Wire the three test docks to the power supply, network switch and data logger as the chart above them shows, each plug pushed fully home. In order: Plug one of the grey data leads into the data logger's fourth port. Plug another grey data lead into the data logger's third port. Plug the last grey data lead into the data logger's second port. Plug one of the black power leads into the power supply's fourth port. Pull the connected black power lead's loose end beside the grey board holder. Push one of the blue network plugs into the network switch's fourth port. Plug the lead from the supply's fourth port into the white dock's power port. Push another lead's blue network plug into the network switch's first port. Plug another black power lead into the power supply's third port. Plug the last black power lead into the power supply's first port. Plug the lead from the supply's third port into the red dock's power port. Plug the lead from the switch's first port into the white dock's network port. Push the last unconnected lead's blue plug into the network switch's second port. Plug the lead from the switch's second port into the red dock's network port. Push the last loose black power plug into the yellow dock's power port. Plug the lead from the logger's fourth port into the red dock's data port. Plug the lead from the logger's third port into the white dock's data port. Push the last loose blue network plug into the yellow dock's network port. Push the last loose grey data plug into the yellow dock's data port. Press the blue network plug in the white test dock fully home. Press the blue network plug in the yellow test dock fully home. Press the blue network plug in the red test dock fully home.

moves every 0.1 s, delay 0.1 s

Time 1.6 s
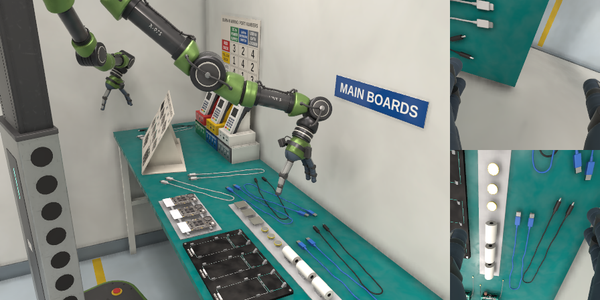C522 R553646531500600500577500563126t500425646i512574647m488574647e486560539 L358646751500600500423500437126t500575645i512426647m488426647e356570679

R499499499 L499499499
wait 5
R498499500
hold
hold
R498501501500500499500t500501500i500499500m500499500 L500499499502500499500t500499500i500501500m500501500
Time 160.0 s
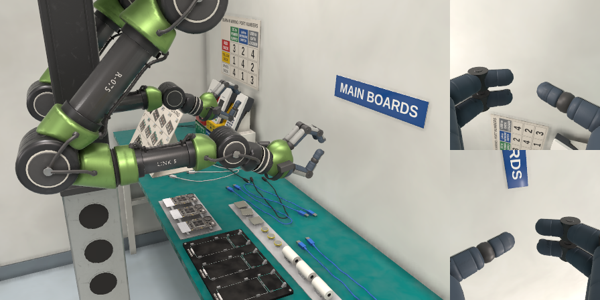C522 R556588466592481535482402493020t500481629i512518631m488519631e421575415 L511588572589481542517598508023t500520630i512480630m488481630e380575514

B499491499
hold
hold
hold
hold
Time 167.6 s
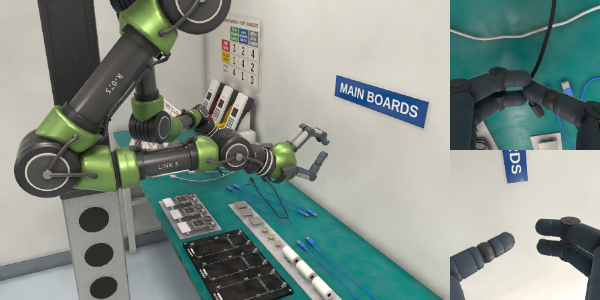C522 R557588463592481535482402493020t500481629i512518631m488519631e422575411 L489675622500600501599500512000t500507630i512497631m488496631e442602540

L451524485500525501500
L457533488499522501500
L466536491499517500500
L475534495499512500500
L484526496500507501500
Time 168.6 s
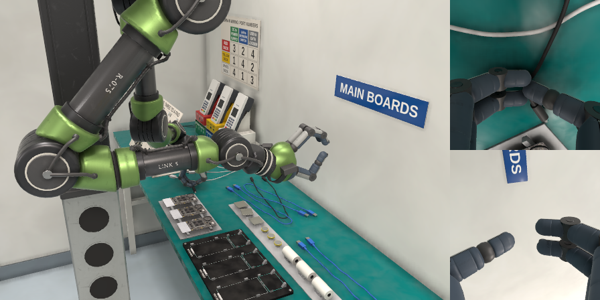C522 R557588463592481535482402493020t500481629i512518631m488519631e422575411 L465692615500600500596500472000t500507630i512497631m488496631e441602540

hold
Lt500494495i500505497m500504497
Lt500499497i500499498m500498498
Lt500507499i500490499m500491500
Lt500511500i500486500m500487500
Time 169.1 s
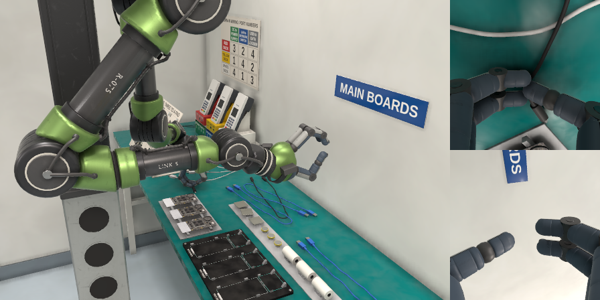C522 R557588463592481535482402493020t500481629i512518631m488519631e422575411 L465692615500600500596500472000t500507630i512497631m488496630e441602540

Lt500512501i500486500m500487501
Lt500507500i500492500m500493500
Li500497500m500497500
hold
L500498500
L500492500
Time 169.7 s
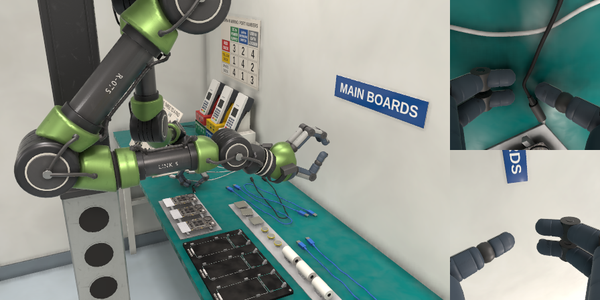C522 R557588463592481535482402493020t500481629i512518631m488519631e422575411 L465692615500600500596500472019t500519629i512482630m488483630e441602540

L500485499i500501500
L500476499
L500470500
L500465500
L500468499
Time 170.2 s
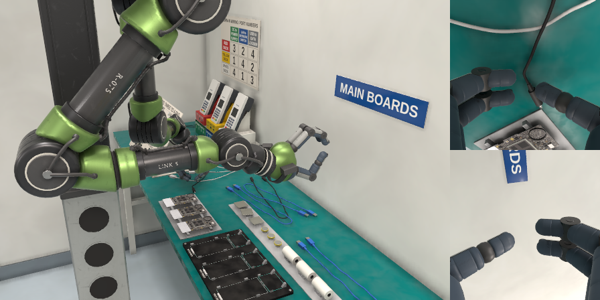C522 R557588463592481535482402493020t500481629i512518631m488519631e422575411 L465684615500600500596500472018t500519629i512483630m488483630e441602538

L500478499
L500490500
hold
hold
hold
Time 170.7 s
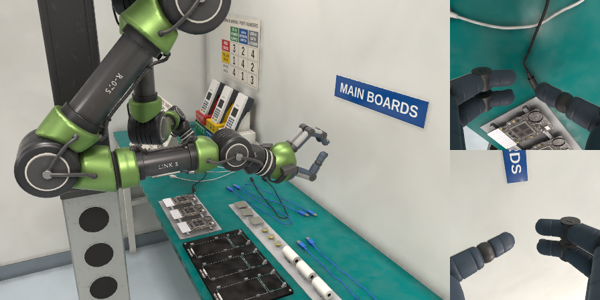C522 R557588463592481535482402493020t500481629i512518631m488519631e422575411 L465677615500600500596500472018t500519629i512483630m488483630e441602535

hold
hold
hold
L501500500
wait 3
L503498498501513500500
L507497496502525500500
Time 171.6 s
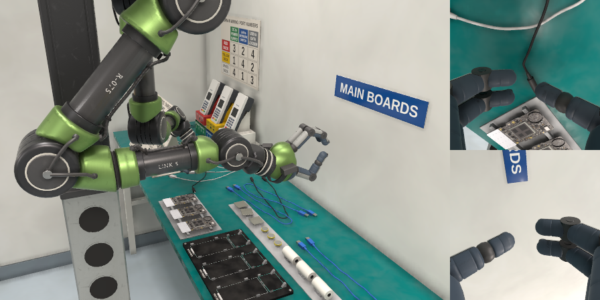C522 R557588463592481535482402493020t500481629i512518631m488519631e422575411 L465677615500600500596500472018t500519629i512483630m488483630e441602536

L514496492505537501500
L520496488508541502500
L526496484511543502500
L529496481514543502500
L531496481514544501500
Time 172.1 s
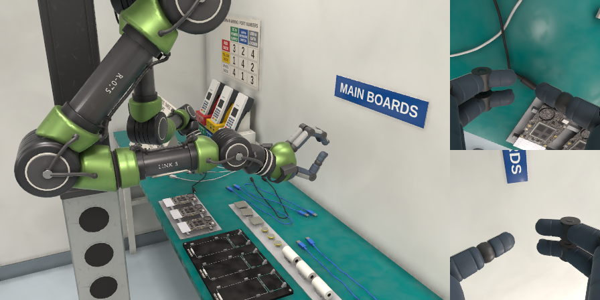C522 R557588463592481535482402493020t500481629i512518631m488519631e422575411 L473676611500599511569508428018t500519629i512483630m488483630e441602536

L531497480513544501500
L532497481511544502500
L532498481509544502500
L532498482508545503500
L532497482507545503500
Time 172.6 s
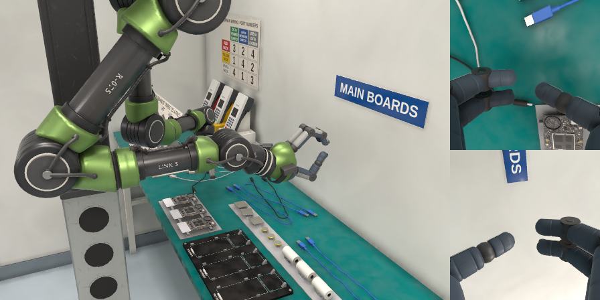C522 R557588463592481535482402493020t500481629i512518631m488519631e422575411 L486674603510596525512524404018t500519629i512483630m488483630e438602532

L532497483507545504500
L532497482506545504500
L532498482506545504500
L532498482506545504500
L532498483506545504500
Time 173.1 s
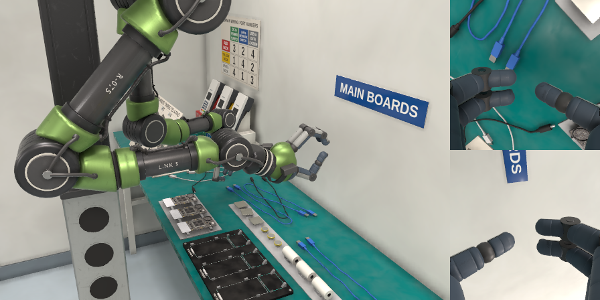C522 R557588463592481535482402493020t500481629i512518631m488519631e422575411 L499673597520595525455531417018t500519629i512483630m488483630e439602535

L532498483506545505500
L532498482505545505500
L533498483505545505500
L533499482505545506500
L534498483506545506500
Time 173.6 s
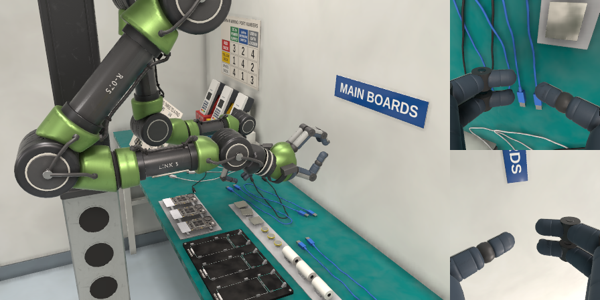C522 R557588463592481535482402493020t500481629i512518631m488519631e422575411 L514673589528595516410531471018t500519629i512483630m488483630e443602538

L534498482506545507500
L534498482505545507500
L535499481504545508500
L536499481504544509500
L537499481504544511500
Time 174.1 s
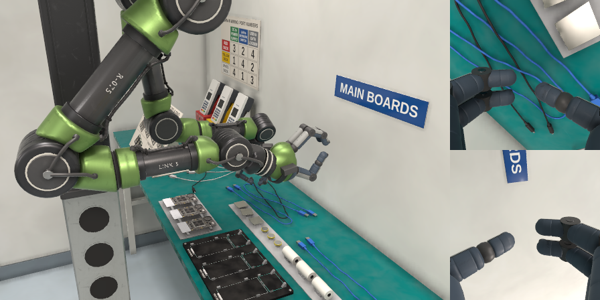C522 R557588463592481535482402493020t500481629i512518631m488519631e422575411 L529673582524597505409521535018t500519629i512483630m488483630e451601541

L538499480504544512500
L539498480504544512500
L539499479504544511500
L538499479503544510500
L537500479503545508500
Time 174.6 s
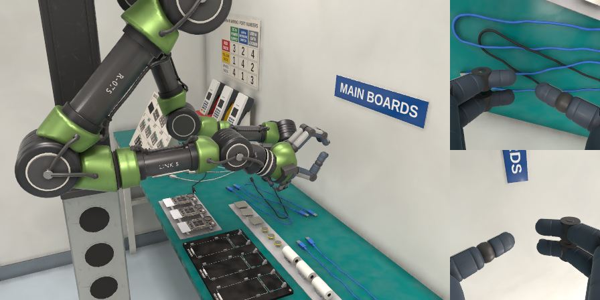C522 R557588463592481535482402493020t500481629i512518631m488519631e422575411 L545672574508600500447505584018t500519629i512483630m488483630e466599542

L535500481502545506500
L533501482501545504500
L530501483501545502500
L527502484500545500500
L523503487500545499500
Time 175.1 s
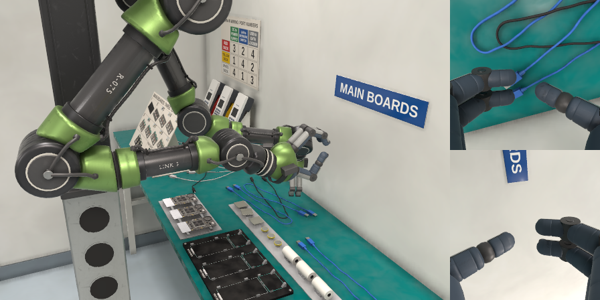C522 R557588463592481535482402493020t500481629i512518631m488519631e422575411 L559673566499600500509500600018t500519629i512483630m488483630e475596541

L519504489500543499500
L513505492500537499500
L508504495500530499500
L504503498500519499500
L501501499500510499500
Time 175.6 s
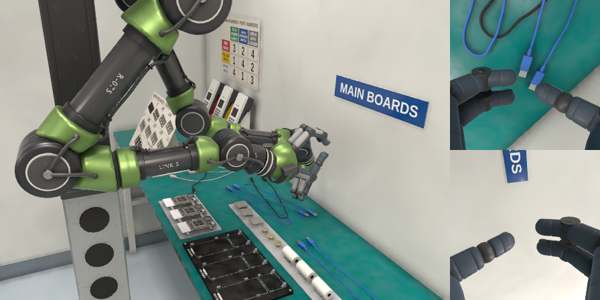C522 R557588463592481535482402493020t500481629i512518631m488519631e422575411 L567675562499600500560500580018t500519629i512483630m488483630e474596540

hold
hold
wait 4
L498499500
hold
hold
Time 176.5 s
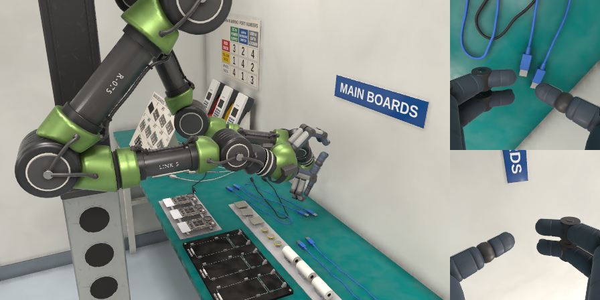C522 R557588463592481535482402493020t500481629i512518631m488519631e422575411 L567675562500600500565500576018t500519629i512483630m488483630e473596540

hold
L499515502499506500500
L498531503499512500500
L498541504499512500500
L498540503
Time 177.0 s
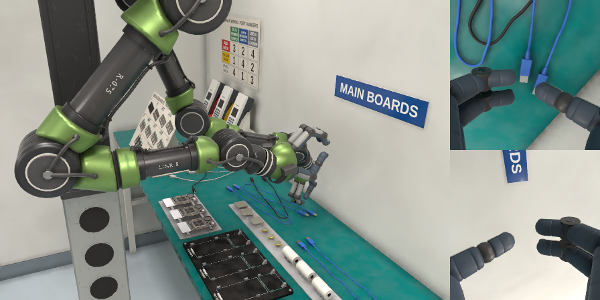C522 R557588463592481535482402493020t500481629i512518631m488519631e422575411 L567679562500600500569500573018t500519629i512483630m488483630e473596541

L499532502
L499524500
L499514499
hold
L498501500t500500501
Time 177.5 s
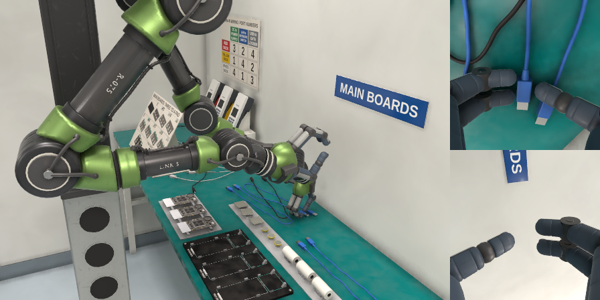C522 R557588463592481535482402493020t500481629i512518631m488519631e422575411 L566692563499600499573501568018t500518629i512483630m488483630e479594542

hold
hold
Lt500500501
hold
Lt500498501i500502500m500502500
Lt500495500i500505500m500505500
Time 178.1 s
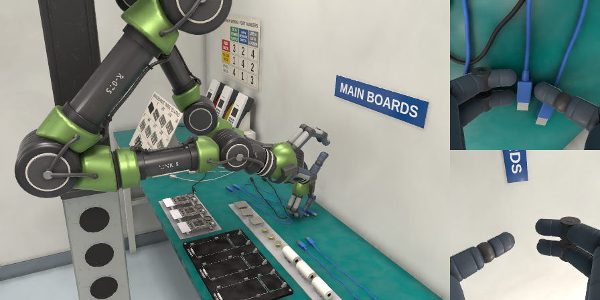C522 R557588463592481535482402493020t500481629i512518631m488519631e422575411 L566693563500600499573500568017t500518629i512483630m488483630e479594542

hold
L498501499500500500500t500495500i500505500m500505500
Lt500499500i500500499m500501500
Lt500498498i500501499m500501499
Lt500496497i500502498m500502498
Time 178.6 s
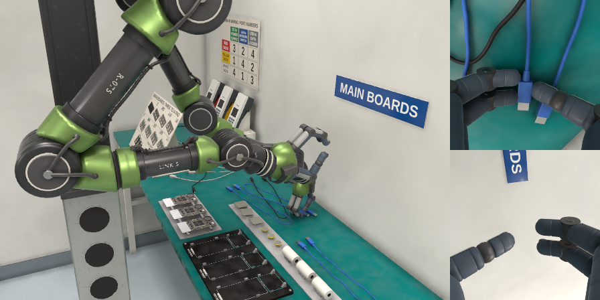C522 R557588463592481535482402493020t500481629i512518631m488519631e422575411 L566692563500600500573500568011t500515630i512487631m488487631e479594542

L499501500
Li500503499m500503499
hold
L499499500t500498499m500502499
hold
Lt500498500i500502499
Lt500497499i500503499
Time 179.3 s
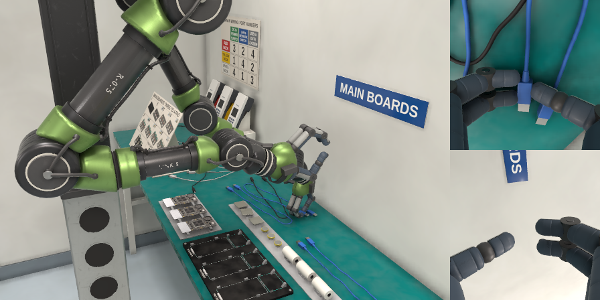C522 R557588463592481535482402493020t500481629i512518631m488519631e422575411 L566693563500600499573500568010t500514628i512487630m488487630e479594542

hold
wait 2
L499499500
L499498500
L499497500
L499495500
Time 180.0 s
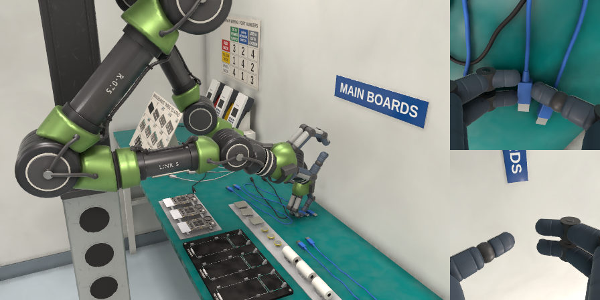C522 R557588463592481535482402493020t500481629i512518631m488519631e422575411 L566693563500600499573500568010t500514629i512487630m488487630e479594542

L499491500
L499486500
L499480499
L500475499
L499473499
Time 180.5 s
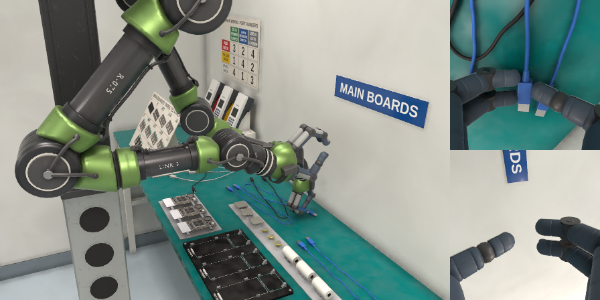C522 R557588463592481535482402493020t500481629i512518631m488519631e422575411 L566689563500600500573500568010t500514629i512487630m488487630e476595542

L499474500
L499480500
L499488500
L500494500
hold
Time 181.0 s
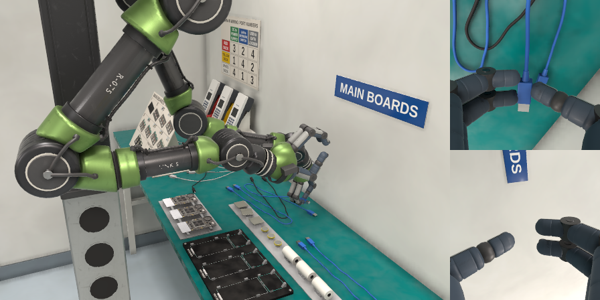C522 R557588463592481535482402493020t500481629i512518631m488519631e422575411 L566679563500600500573500568010t500514629i512487630m488487630e472597541

hold
hold
hold
L492485508500494500500i500504498m500503499
L484470517500488500500t500496499
L476456526501482500500
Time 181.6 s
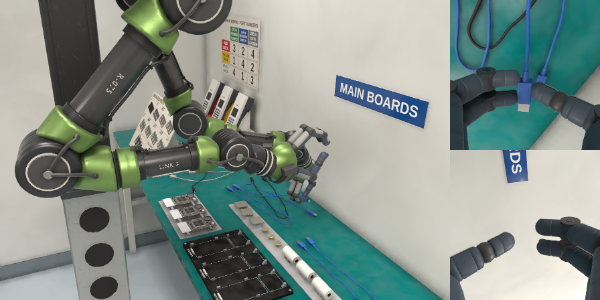C522 R557588463592481535482402493020t500481629i512518631m488519631e422575411 L566678564500600499572500569010t500514629i512487630m488487630e471597541

L470452530501480500500t500495498i500504498m500504499
L467451532501480500500t500495497i500505497m500504498
L464452533500480500500t500494497m500505498
L462454534500481501500i500506497
L459457535500482501500t500494497m500505497
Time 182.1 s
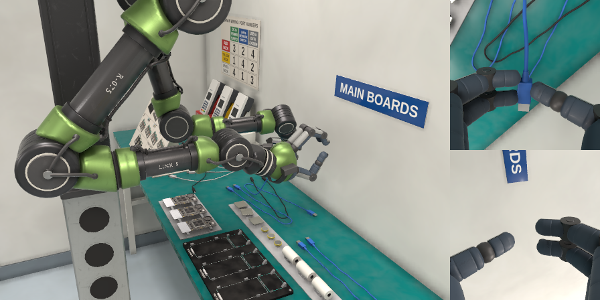C522 R557588463592481535482402493020t500481629i512518631m488519631e422575411 L553657577501600500549499587009t500513629i512487630m488487630e461600541

L457460536500483501500
L454464537500483501500
L452470539500482501500
L451476541500482501500
L450482544500481501500
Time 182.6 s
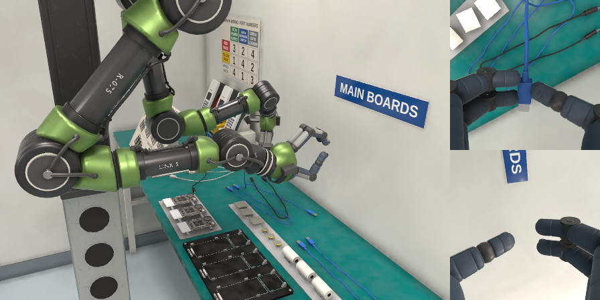C522 R557588463592481535482402493020t500481629i512518631m488519631e422575411 L534642592501600500525500597009t500513629i512487630m488487630e452601542

L450487545501480501500
L449492546501480501500
L449498545501480501500
L450506544500480501500
L451514543500481501500
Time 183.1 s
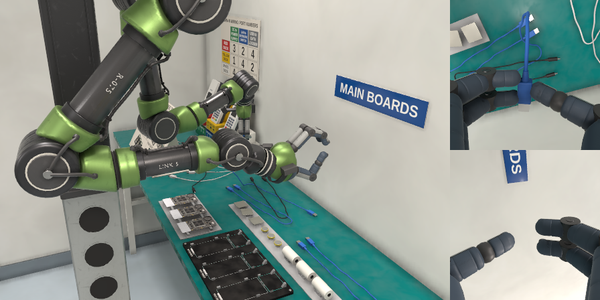C522 R557588463592481535482402493020t500481629i512518631m488519631e422575411 L513638611501600500497500600009t500513629i512487630m488487630e447602542

L453521540501482501500
L457526536501484501500
L463527529501487500500
L471524523501490500500
L481516514501494500500
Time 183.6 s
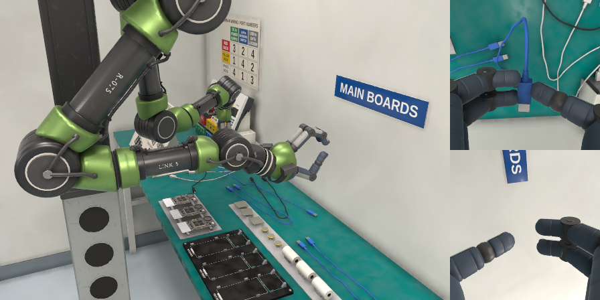C522 R557588463592481535482402493020t500481629i512518631m488519631e422575411 L496646625500600500475500597009t500513629i512487630m488487630e446602543

hold
Lt500496498i500505498m500503499
hold
hold
hold
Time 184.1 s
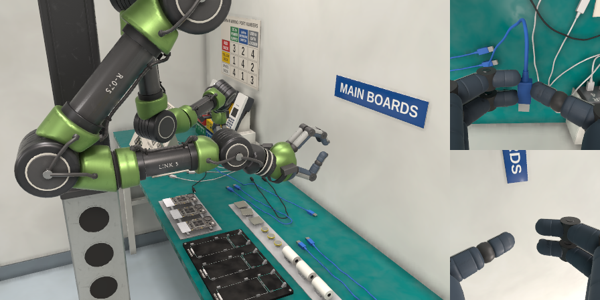C522 R557588463592481535482402493020t500481629i512518631m488519631e422575411 L492650629500600500470500595009t500513629i512487630m488487630e445602543

hold
hold
L501500500
hold
hold
L500499499
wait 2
L497490510499499500500
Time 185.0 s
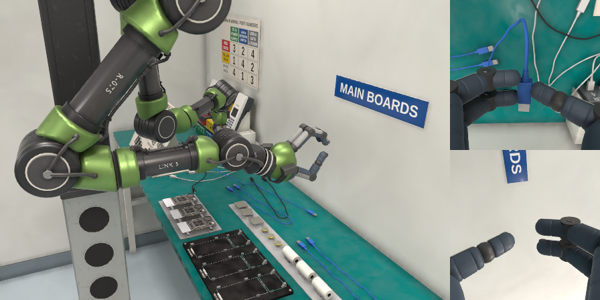C522 R557588463592481535482402493020t500481629i512518631m488519631e422575411 L492650629500600500470500595009t500513629i512487630m488487630e446602543

L495481522497498500500
L494472532497497499500
L494471534496497499500
L494473531497497499500
L495477526497498499500
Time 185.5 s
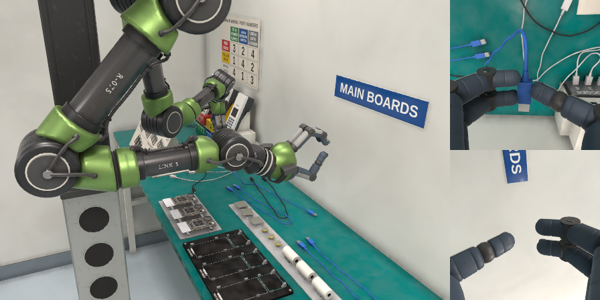C522 R557588463592481535482402493020t500481629i512518631m488519631e422575411 L490643637501600497467503594009t500513629i512487630m488487630e450601550

L496484516
L498491507499499500500
hold
hold
hold
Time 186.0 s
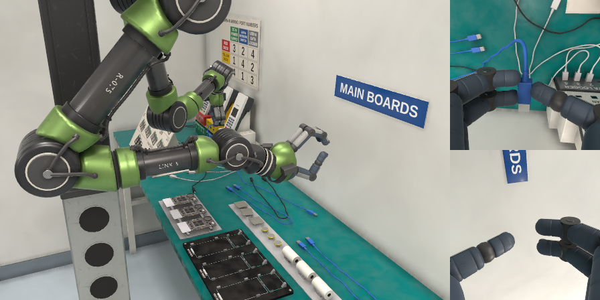C522 R557588463592481535482402493020t500481629i512518631m488519631e422575411 L489637644502600494465506593009t500513629i512487630m488487630e453599558

hold
hold
B502506500
B504517500
B508531500
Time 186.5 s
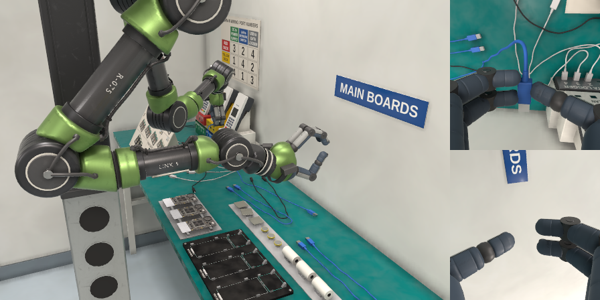C522 R557588464592481535482402493020t500481629i512518631m488519631e422575412 L489636645502600495465506593009t500513629i512487630m488487630e453599558

B510542500
B513552500
B514558499
B516560499
B515558499
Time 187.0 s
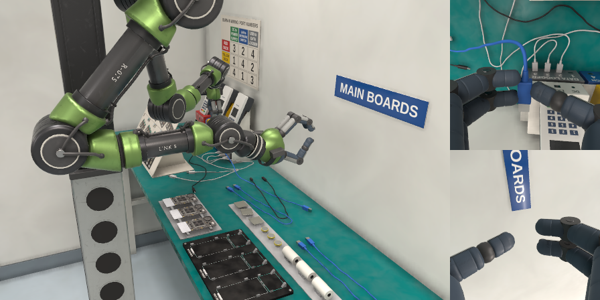C522 R552588490592481535482402493020t500481629i512518631m488519631e419575434 L485637670502600494465506593009t500513629i512487630m488487630e449599581

B514553500
B511546500
B509535500
B505523500
hold
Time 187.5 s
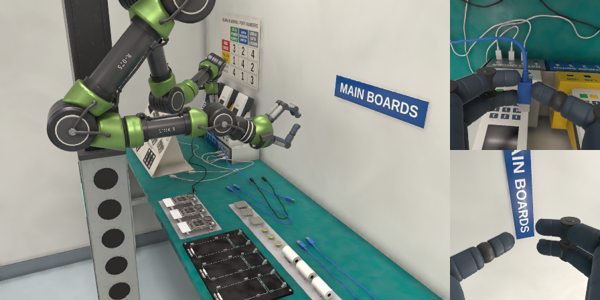C522 R549588514592481534482402493020t500481629i512518631m488519631e415575460 L482637695502600494465506593009t500513629i512487630m488487630e445599606

L500497496501500500500
hold
hold
hold
hold
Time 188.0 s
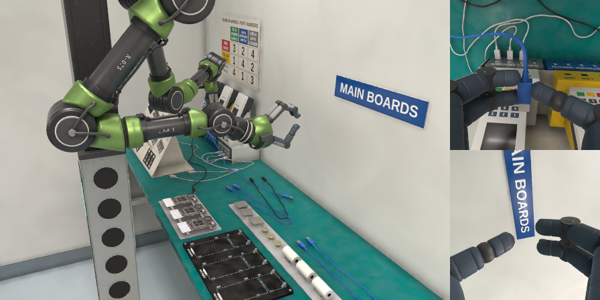C522 R549588513592481534482402493020t500481629i512518631m488519631e414575463 L481636694502600495465505594009t500513629i512487630m488487630e445599608

hold
hold
hold
hold
hold
